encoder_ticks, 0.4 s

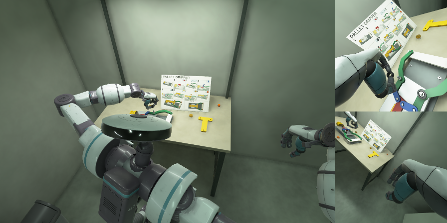R joints 121 93 -60 111 112 -84 -13, 527 -500 384, 0 1 -100, 81 59 0, 28, tips 22 33 153, 34 82 155, 9 82 154. L joints 140 84 -116 118 70 -51 31, 656 435 110, 1 2 -100, -99 16 0, 8, tips 24 -37 133, 26 -76 135, 9 -56 79. Torso joints 421. Base. Camera -159 -375 1075, 58 46 -67, 58 -81 -6
3425,3106,1362,3311,3318,1095,1904,28,22,33,153,34,82,155,9,82,154,3637,3004,724,3390,2845,1464,2405,8,24,-37,133,26,-76,135,9,-56,79,421,0,0,2048

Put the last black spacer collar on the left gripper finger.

3425,3106,1362,3310,3318,1095,1903,29,22,33,153,34,82,155,9,82,154,3636,3003,714,3404,2839,1475,2415,0,25,-43,131,27,-72,134,9,-56,79,421,0,0,2048
